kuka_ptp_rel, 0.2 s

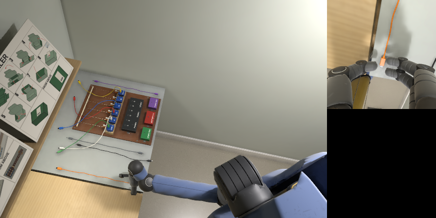R joints -21 0 34 121 40 -108 46, 292 -555 26, -1 1 -100, -45 -89 0, 19, tips 0 -21 159, 15 20 160, -15 20 160. Torso joints 932. Base. Camera 505 -137 1557, -32 -45 -83, -90 42 12

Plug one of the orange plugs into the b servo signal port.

PTP_REL {A1 0.07, A2 -0.24, A3 0.48, A4 -0.15, A5 0.04, A6 0.15, A7 -0.60}
